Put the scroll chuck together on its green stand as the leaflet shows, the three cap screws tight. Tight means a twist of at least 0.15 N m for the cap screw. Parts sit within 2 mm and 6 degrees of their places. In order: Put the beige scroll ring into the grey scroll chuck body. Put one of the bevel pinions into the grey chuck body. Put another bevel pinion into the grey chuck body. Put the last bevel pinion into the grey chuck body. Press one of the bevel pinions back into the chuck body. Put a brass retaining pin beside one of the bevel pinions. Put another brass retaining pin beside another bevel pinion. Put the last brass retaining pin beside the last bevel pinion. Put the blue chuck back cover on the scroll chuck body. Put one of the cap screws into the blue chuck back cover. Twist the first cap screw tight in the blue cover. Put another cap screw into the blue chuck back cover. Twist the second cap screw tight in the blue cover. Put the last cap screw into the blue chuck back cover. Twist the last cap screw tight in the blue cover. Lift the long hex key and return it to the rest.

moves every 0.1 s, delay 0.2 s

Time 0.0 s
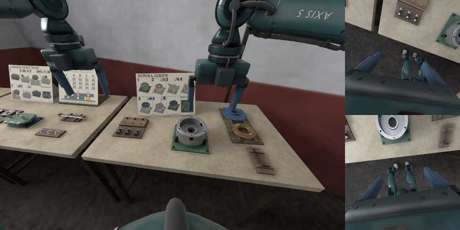C537 R528552322500600500600500498110e596507289 L433547338500600500600500497110e394499274

hold
B503501496
B510503485
B520506471
B529508457
B537509446
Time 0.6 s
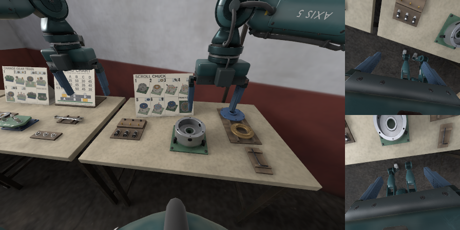C537 R528552322500600500600500498110e596507290 L433547338500600500600500497110e394499272

B543510437
B547511431
B549512429
B548512430
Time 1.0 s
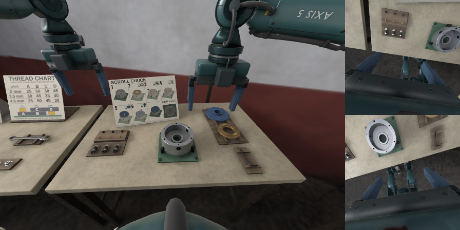C537 R528552322500600500600500498110e595507289 L433547338500600500600500497110e394499268

B545511433
B540510441
B533508451
B525506462
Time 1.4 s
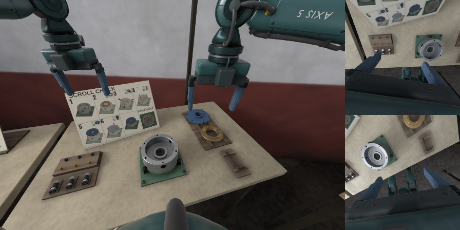C537 R528552322500600499600500498110e595507289 L433547337500600500600500497110e394499269

B516504476
B506502490
hold
hold
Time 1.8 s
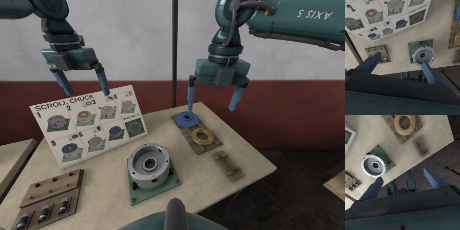C537 R528552322500600499600500498110e596507289 L433547337500600500600500497110e394499272

hold
hold
hold
hold
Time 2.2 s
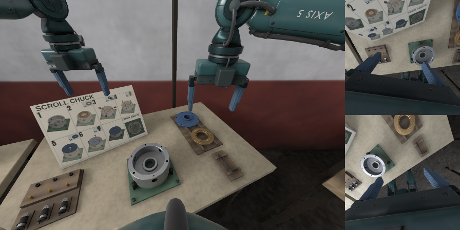C537 R528552322500600500600500498110e596507289 L433547338500600500600500497110e394499274

hold
L499500500
L496499499500499501500
L492498498501499502500
L489497497501498503500e499495492
L485496495501498504500e500492489
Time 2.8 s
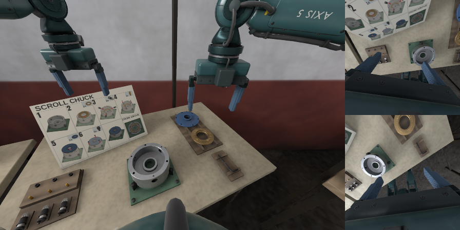C537 R528552322500600500600500498110e596507289 L432547337499600500600501498110e394499273

L481495494502497505500e499492486
L477494492502496506500e497492484
L473493490502495507500e497492482
L470493488502495507500e496492479
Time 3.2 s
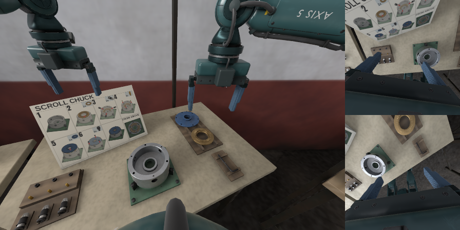C537 R528552322500600500600500498110e596507289 L426545335493600502600507501110e393496268

L467493486502494507500e496492476
L464492483502493507500e496492473
L463493479502493507500e495494471
L462494476502493507500e495496469
